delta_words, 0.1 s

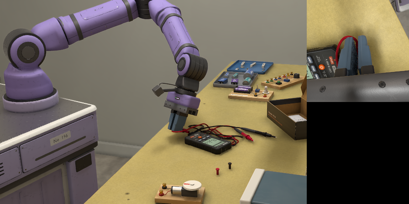R 39 572 1427, -31 91 -27, -68 -1 74, 6. Camera 613, -2 32 95, 100 5 0

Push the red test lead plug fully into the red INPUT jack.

R left 4 down 2 near 10 tipaway 0 close 6
